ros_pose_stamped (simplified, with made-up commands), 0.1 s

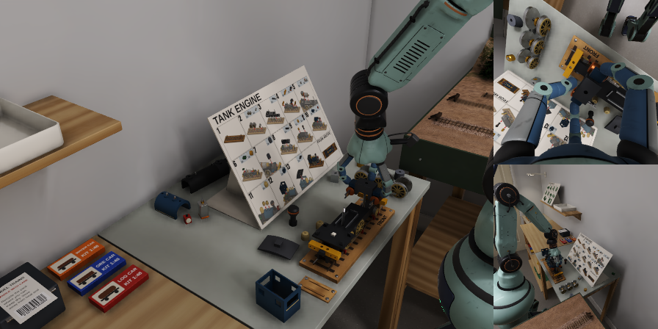R 229 -140 125, -9 -27 -96, 37 89 -28, 55, tips 0 -6 145, 45 23 147, -45 23 147. Base. Camera 244 832 744, 24 -82 -52, -96 -26 -3
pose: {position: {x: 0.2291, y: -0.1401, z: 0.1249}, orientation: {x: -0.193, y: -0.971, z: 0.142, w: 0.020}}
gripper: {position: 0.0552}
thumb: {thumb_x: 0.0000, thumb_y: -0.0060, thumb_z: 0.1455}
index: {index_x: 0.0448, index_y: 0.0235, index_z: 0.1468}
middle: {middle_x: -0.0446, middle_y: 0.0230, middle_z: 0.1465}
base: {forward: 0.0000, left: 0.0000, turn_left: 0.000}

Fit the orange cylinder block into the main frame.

pose: {position: {x: 0.2292, y: -0.1401, z: 0.1198}, orientation: {x: -0.192, y: -0.971, z: 0.141, w: 0.019}}
gripper: {position: 0.0404}
thumb: {thumb_x: 0.0000, thumb_y: -0.0060, thumb_z: 0.1452}
index: {index_x: 0.0342, index_y: 0.0217, index_z: 0.1460}
middle: {middle_x: -0.0345, middle_y: 0.0204, middle_z: 0.1457}
base: {forward: 0.0001, left: -0.0001, turn_left: 0.000}
